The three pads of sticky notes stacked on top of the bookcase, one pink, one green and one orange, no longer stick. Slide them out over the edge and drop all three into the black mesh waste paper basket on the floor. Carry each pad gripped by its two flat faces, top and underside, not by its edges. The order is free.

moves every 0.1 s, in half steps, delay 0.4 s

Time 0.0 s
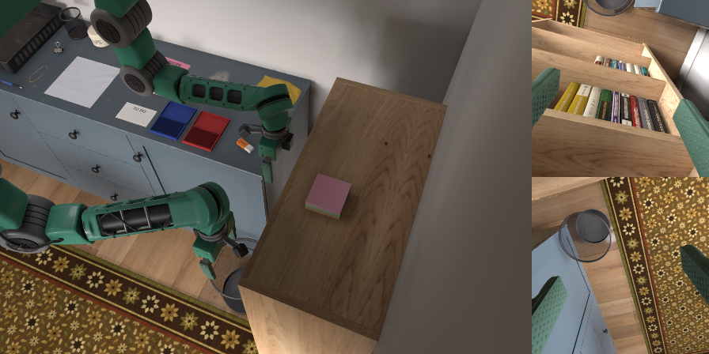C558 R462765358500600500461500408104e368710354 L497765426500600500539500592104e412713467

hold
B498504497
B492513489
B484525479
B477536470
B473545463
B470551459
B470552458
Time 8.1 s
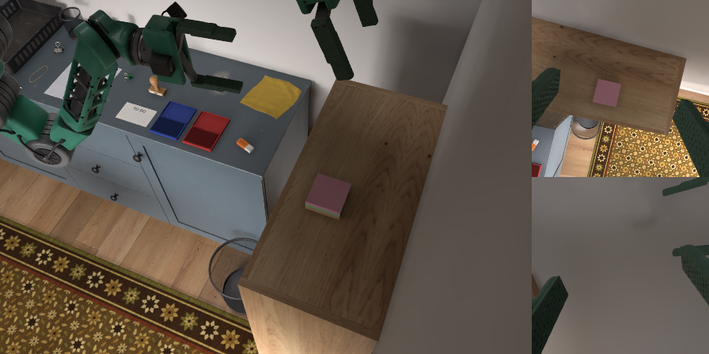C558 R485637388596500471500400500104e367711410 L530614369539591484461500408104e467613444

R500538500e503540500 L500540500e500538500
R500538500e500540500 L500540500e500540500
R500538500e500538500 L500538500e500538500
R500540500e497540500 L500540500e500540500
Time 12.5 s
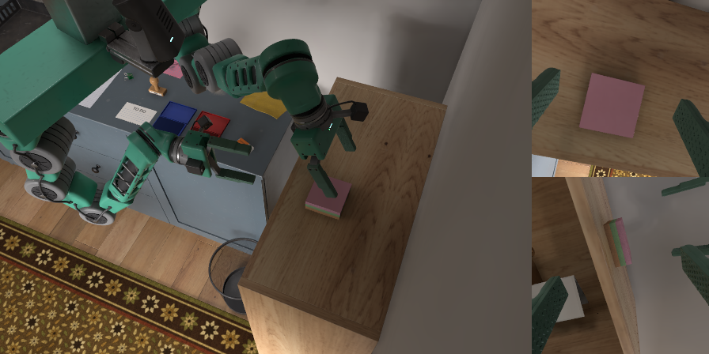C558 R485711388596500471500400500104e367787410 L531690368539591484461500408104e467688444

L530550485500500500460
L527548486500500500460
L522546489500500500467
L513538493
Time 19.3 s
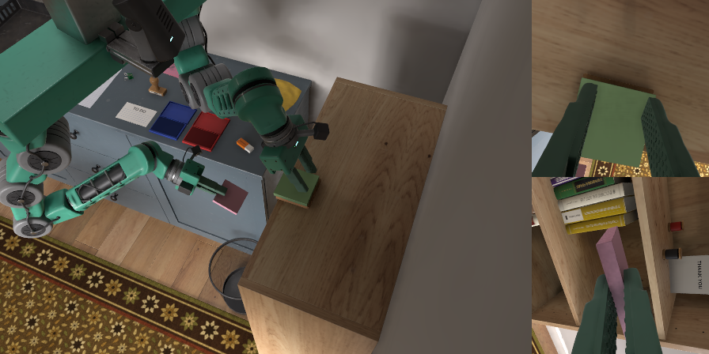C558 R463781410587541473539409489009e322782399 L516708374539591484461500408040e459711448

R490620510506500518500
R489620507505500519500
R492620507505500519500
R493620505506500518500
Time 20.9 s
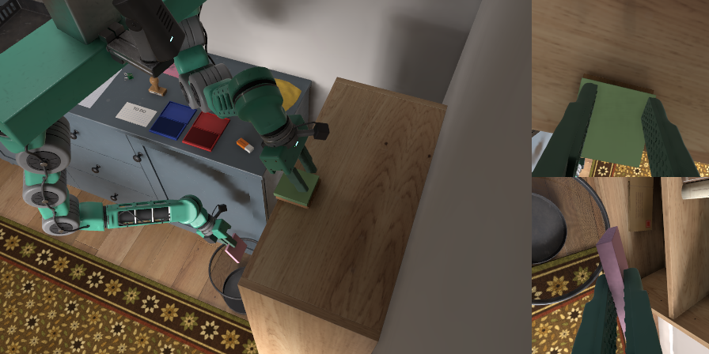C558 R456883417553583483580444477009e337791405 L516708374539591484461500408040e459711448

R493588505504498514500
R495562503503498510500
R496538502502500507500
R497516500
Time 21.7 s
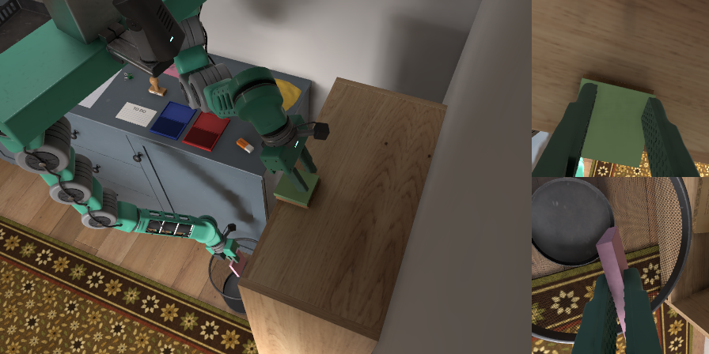C558 R453919419536592489589462474009e363795411 L516708374539591484461500408040e459711448

hold
hold
hold
hold
hold
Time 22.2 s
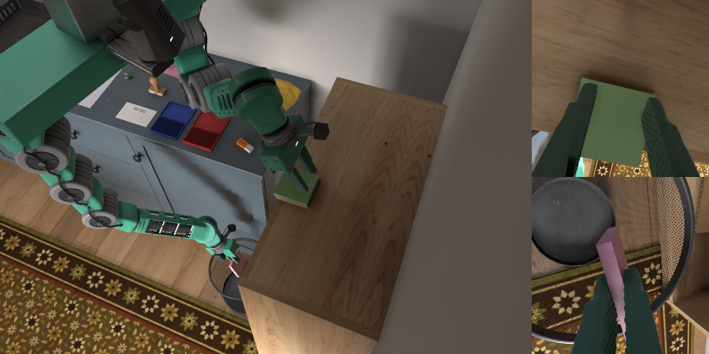C558 R453919419536593489589462474009e364795412 L516708374539591484461500408040e459711448

hold
hold
R500488500498500499500 L508504496
R501474498498500496500 L519508492
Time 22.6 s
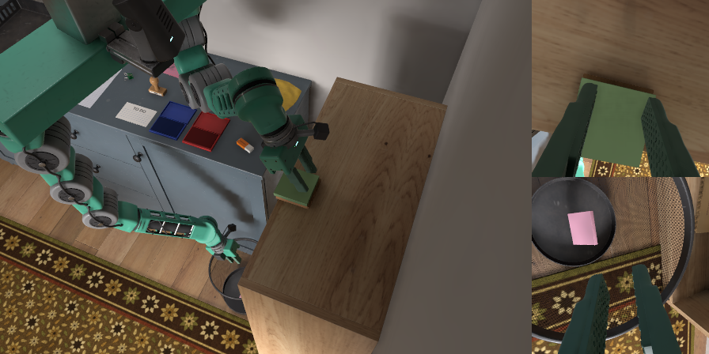C558 R453919419536593489589462474022e364795412 L516708374539591484461500408040e459711448

R502452497498500493500 L527512488
R507430495497500490512 L531514487
R509408495496500486500 L526518490
R509396495495500483500 L518520494
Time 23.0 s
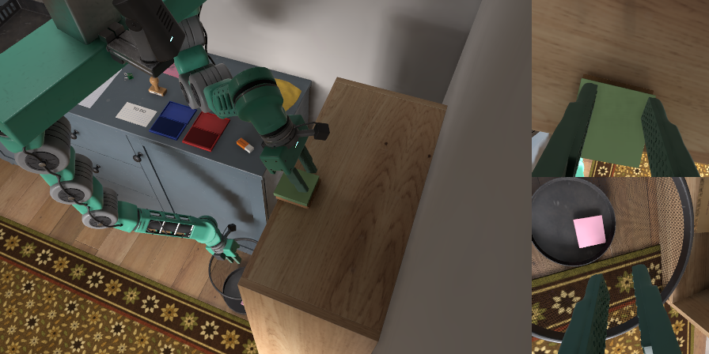C558 R453918419537592489589462474022e363795411 L516708373539591484461500408040e459711448

R508388496495500481500 L508522496
R509388495495500481500 L501520498
R511386493494500482500 L493516502
R512384494494500482500 L486508504
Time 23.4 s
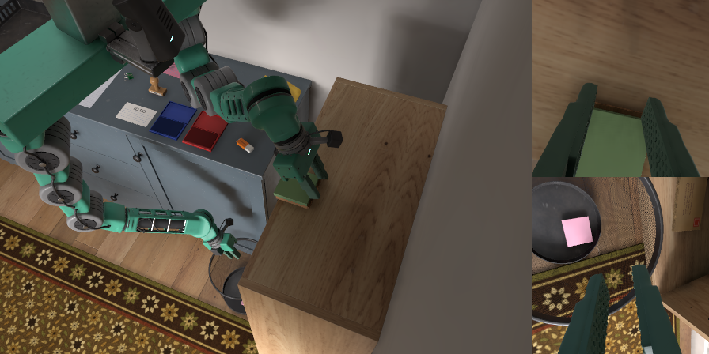C558 R454904418543589487586455475022e351794409 L522711371539591484461500408040e462712446

R509388495494500482500 L478504508
R509386495494500482500 L473502512
R511384493495500481500 L473502512
R512384494495500481500 L480500509
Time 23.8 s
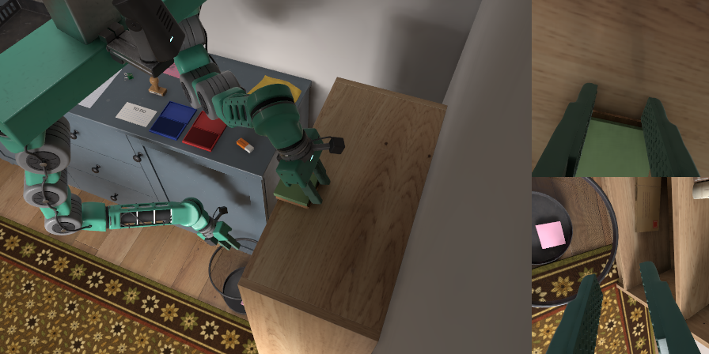C558 R456880417554582484579443477034e337791405 L523715371539591484461500408040e462716446

R509386495494500482500 L488500506
R509384495495502483500
R509386495495502483500
R509386495494500482500
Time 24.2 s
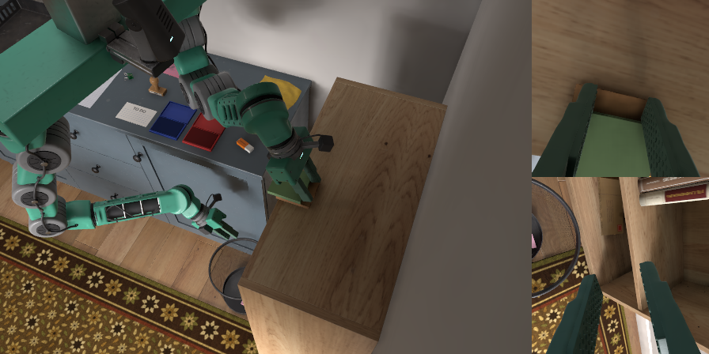C558 R458856416564574481571433480034e329787402 L517715373539591484461500408040e459718448

R511386493494500482500
R512384492495500481500
R513386490495500481500
R516384487494500482500
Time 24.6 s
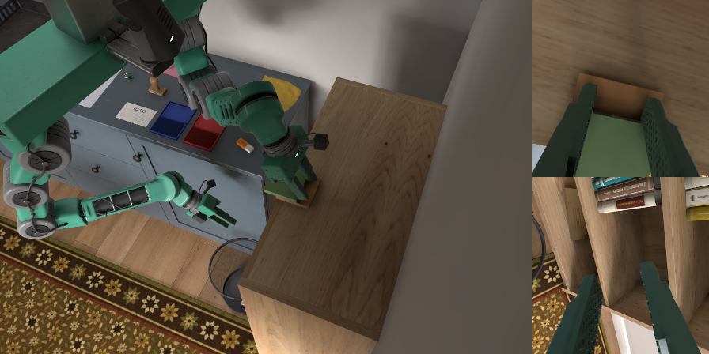C558 R460832415573565478562424482034e324784399 L516715373539591484461500408040e459718449

R517386485494500482500
R519386482495500481500
R520388478495500481500
R523388475495500481500
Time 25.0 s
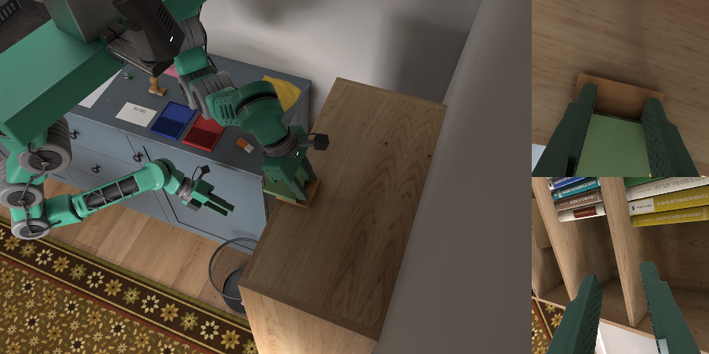C558 R462808413581553476551416485034e321782398 L516715373539591484461500408040e459718449

R525388472495500481500
R526390470493500479500
R531390468493502479500
R532392467495502481500
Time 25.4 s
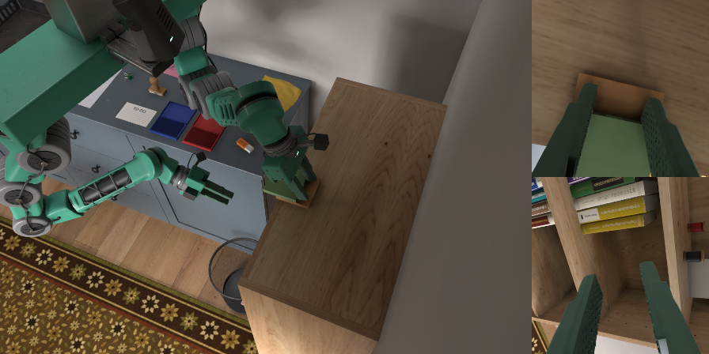C558 R466783409587541474540409489034e322782400 L516715373539591484461500408040e459718449

R531394464495500481500
R530394462494500482500
R530394462494500482500
R531394464493500479500
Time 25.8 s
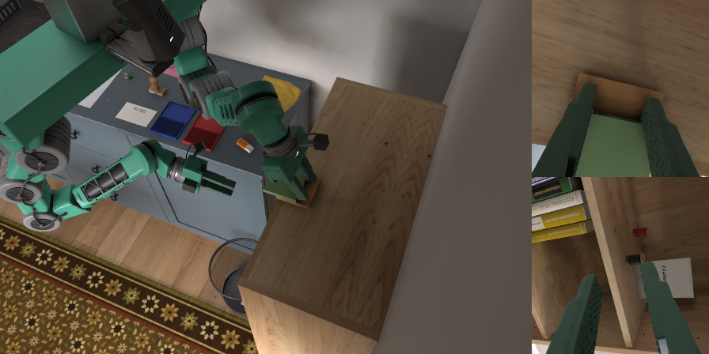C558 R471760403592527473526404493034e329784405 L516715373539591484461500408040e459718449

R537396463493500479500
R540402463495500481500
R546424465497500488500
R548450472
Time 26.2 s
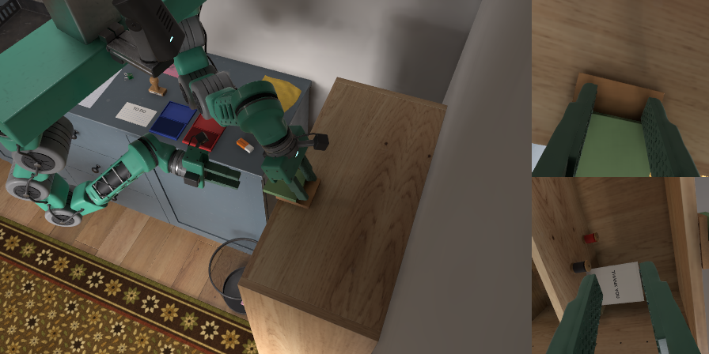C558 R478737395595514472513401496034e344787410 L516715373539591484461500408040e459718449

R538474482
R526486487
R512496494
Re486488502
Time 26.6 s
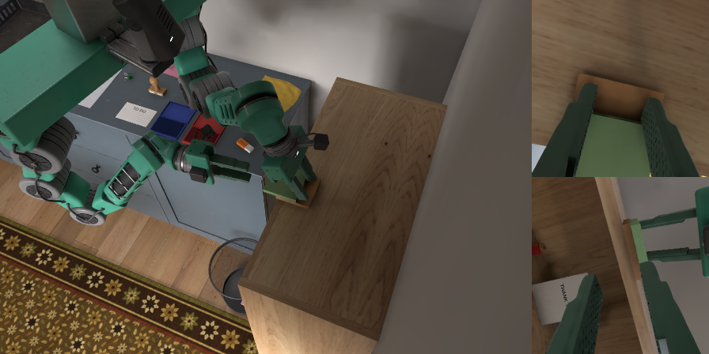C558 R487718387596501472501400500034e363787410 L516715373539591484461500408040e459718449

Re483490502
hold
hold
hold
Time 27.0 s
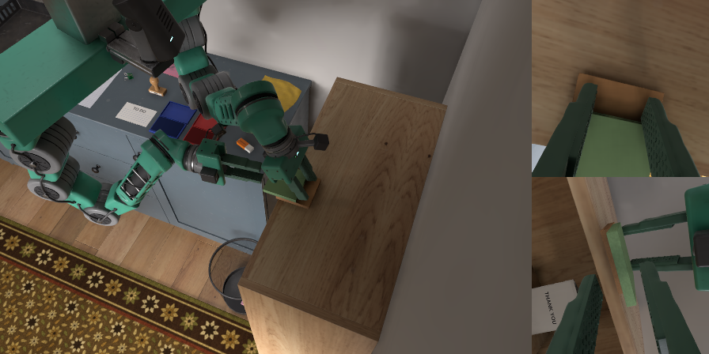C558 R493714384596501472501400500034e372786409 L516715373539591484461500408040e459718449

hold
R511500496e519510495 L501494498
R523500490e528508494 L501488498
R537500483 L504480498
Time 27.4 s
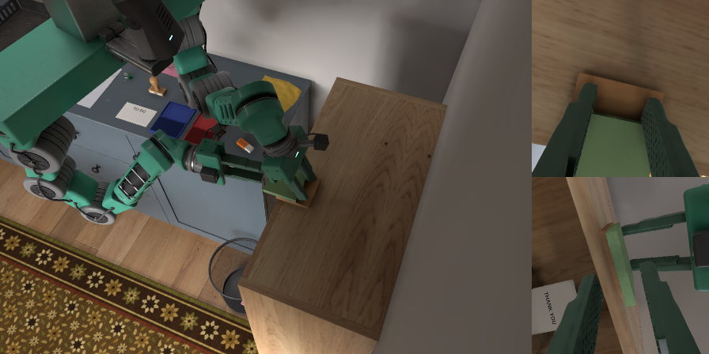C558 R493714384596500472501400500034e370784409 L516716373539591484461500408040e458718449

R541496481500500497466 L504476498
R537500483 L504482498
R527500488e512500497 L503486500e499480504
R515500494e514498496 L502490501e498484506
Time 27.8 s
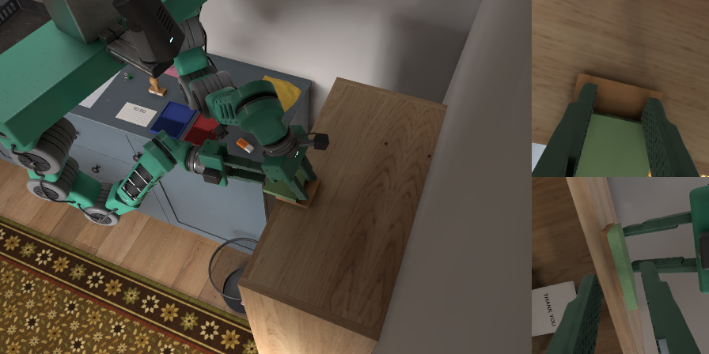C558 R495714383596501472501400500034e373785409 L516715373539591484461500408040e459717448

Re507500498
hold
hold
hold
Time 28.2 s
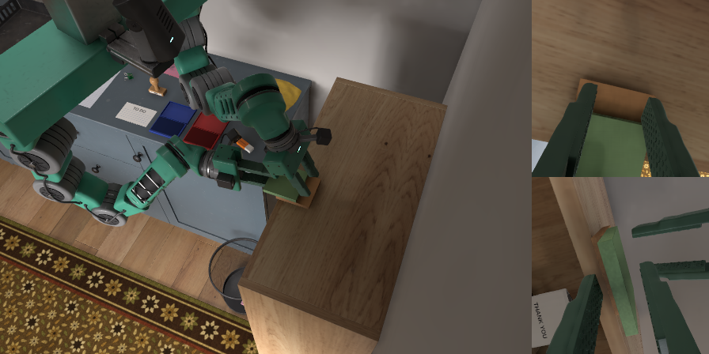C558 R502714380596499472499400500033e379784408 L517710373539591484461500408040e459713448

hold
hold
hold
R493496502
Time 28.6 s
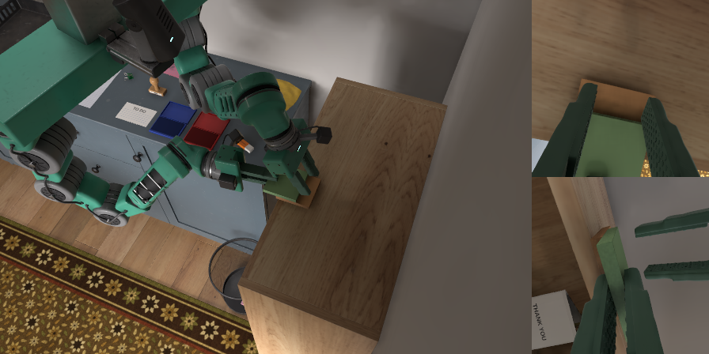C558 R503714380596499472500400500010e379784408 L517710373539591484461500408040e459712449

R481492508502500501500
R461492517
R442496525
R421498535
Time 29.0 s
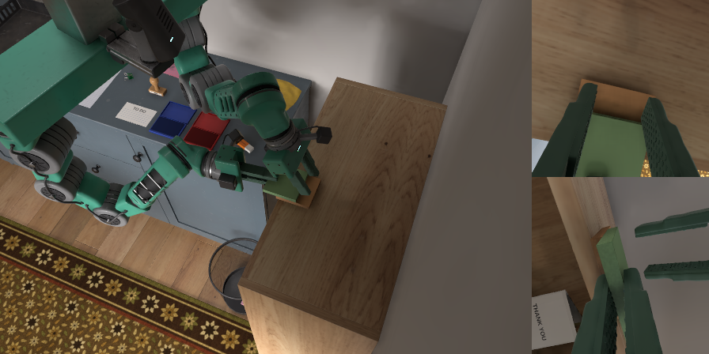C558 R503714380596499472500400500009e379784408 L517710373539591484461500408040e459712449

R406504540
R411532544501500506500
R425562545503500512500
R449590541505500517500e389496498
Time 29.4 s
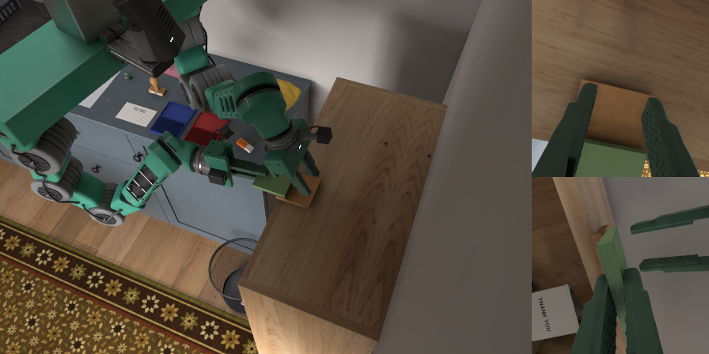C558 R495712383596500472500400500010e374785409 L517710373539591484461500408040e459712449

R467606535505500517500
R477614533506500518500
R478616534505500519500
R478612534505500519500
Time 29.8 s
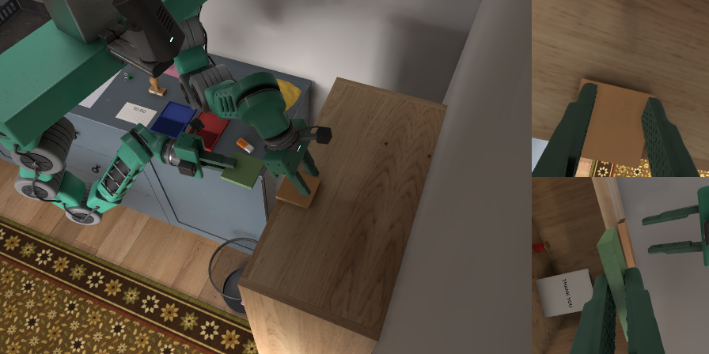C558 R477719392596504472504400499011e354787411 L517710373539591484461500408040e459712449

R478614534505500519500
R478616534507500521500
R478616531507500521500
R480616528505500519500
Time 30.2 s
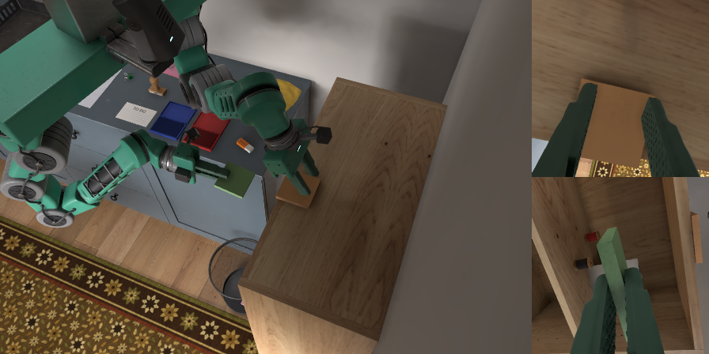C558 R471742399594518472517402495010e334785408 L517710373539591484461500408040e459712449

R480620525505498519500
R483618522505498519500
R484618520505500519500
R487618520506500518500
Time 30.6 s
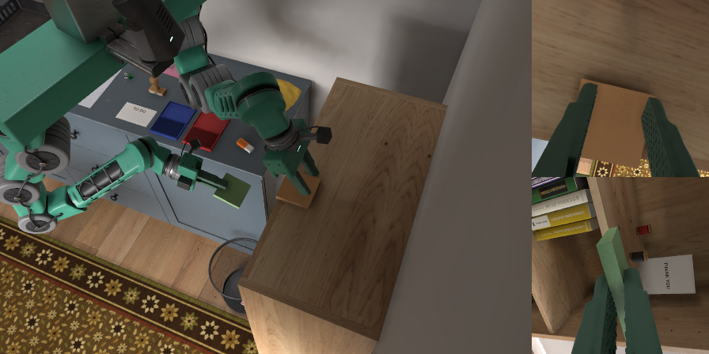C558 R466766406591532473531405491009e324782402 L517710373539591484461500408040e459712449

R488618516506500518500
R487618513507500521500
R488620511505500519500
R493620509506500518500
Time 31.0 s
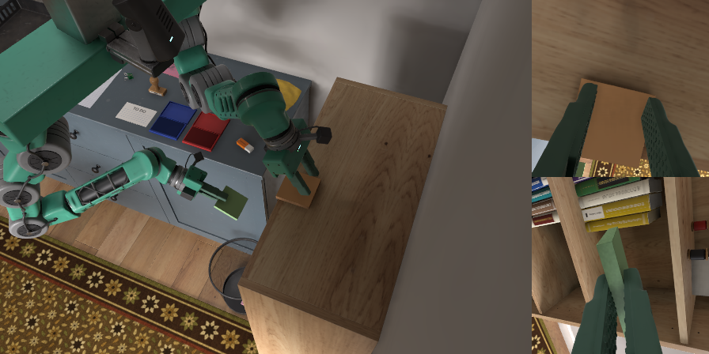C558 R462791411585545474544411488009e320780397 L517710373539591484461500408040e459712449

R494618508506498518500
R492618507505500519500
R491616505505500519500
R491618505506500518500
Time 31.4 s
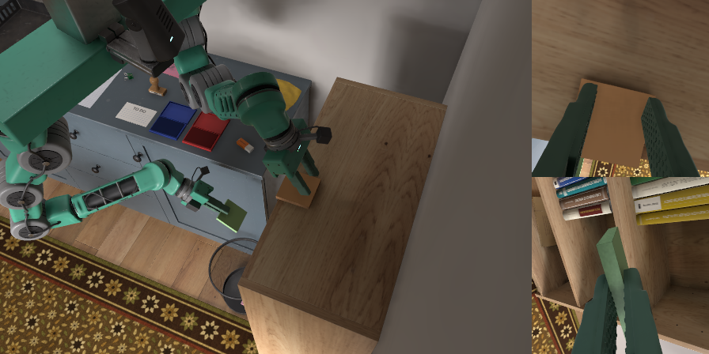C558 R460817414578558476555418484009e321782397 L517710373539591484461500408040e459712449

R492618507506500518500
R492618507506500518500
R492618507505498519500
R491616505505498519500
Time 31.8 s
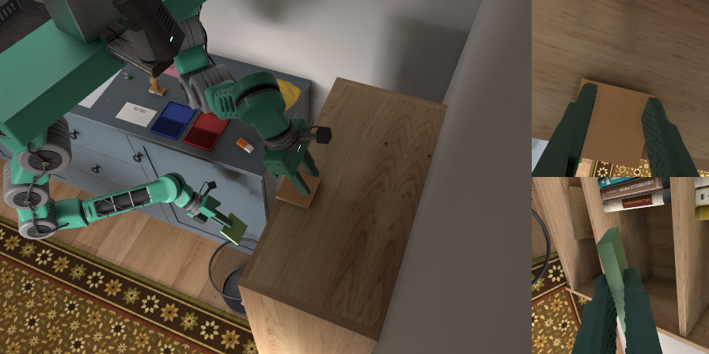C558 R458842415570568479566427481009e325785399 L517710373539591484461500408040e459712449

R491616505506500518500
R489614507506500518500
R491616508506500518500
R491616508506500518500
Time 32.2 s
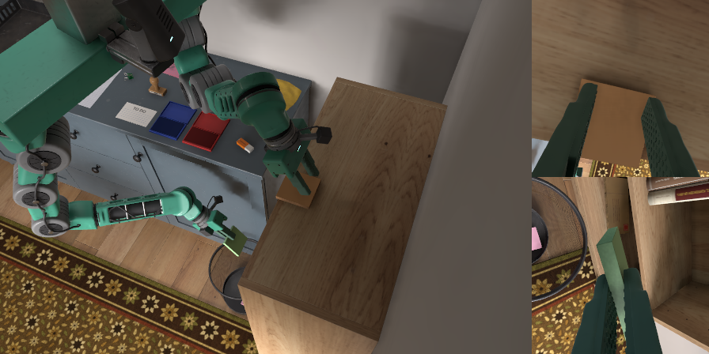C558 R457867417560578482575437478009e332789403 L517710373539591484461500408040e459712449

R492614507506500518500
R491600505505500517500
R492584504503500515500
R495560503504500511500
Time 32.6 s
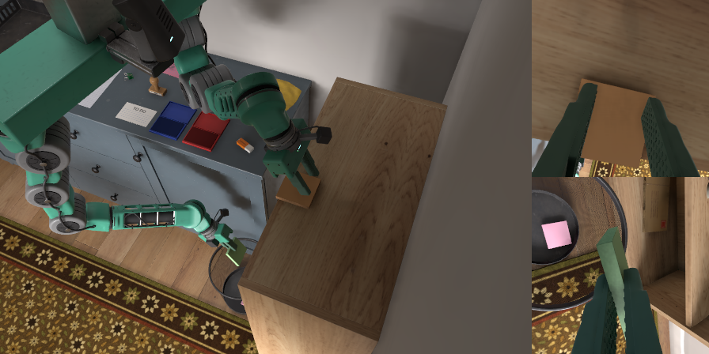C558 R455892418549586485582449476009e343792407 L517710373539591484461500408040e459712449

R498536503502500507500
R497518500
R497506500
hold
